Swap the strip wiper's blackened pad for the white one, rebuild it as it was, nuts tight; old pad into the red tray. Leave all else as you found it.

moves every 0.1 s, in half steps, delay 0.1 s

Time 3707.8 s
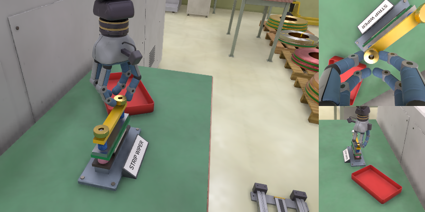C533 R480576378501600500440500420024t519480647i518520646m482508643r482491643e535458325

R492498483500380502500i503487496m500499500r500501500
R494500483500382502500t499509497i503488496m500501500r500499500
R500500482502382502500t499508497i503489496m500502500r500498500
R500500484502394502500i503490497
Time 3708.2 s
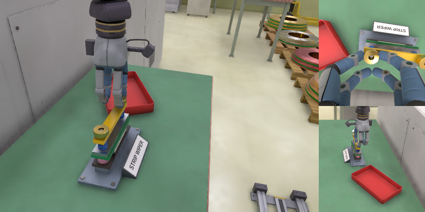C533 R479576375500600500518500402024t519479647i518520646m482509643r482491643e535458323

R505500487502414500500i503490497
R503500492500444500500t499512496i503486495m500497499r500503499
R502498496500474500500t499513496i503484494m500495498r500505498
R500500500500492500500t499514496i503483494m500494498r500506498
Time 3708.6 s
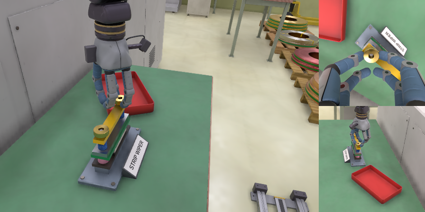C533 R480576373500600500557500418024t519480646i518520646m482508642r482492642e536457322

R500500500i503483494
Rt499512496i503484495m500498500r500502500
R500500500500504500500t500506498i502492498m500499500r500501500
R500500500500508500500t500500499i500499500m500500499r500500499
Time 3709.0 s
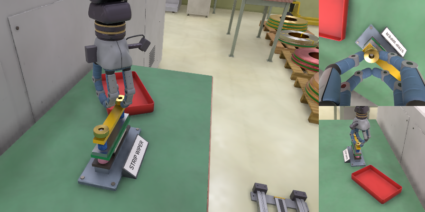C533 R480576373500600500557500418024t518480647i518520647m482507643r482493643e536457322

R498500502500520500500t500499500i500501500m500501500r500499500
R496500504500534500500
R497500508498558500500t500500499i500501500m500502500r500498500
R497500512498586500500t500499500i500501500
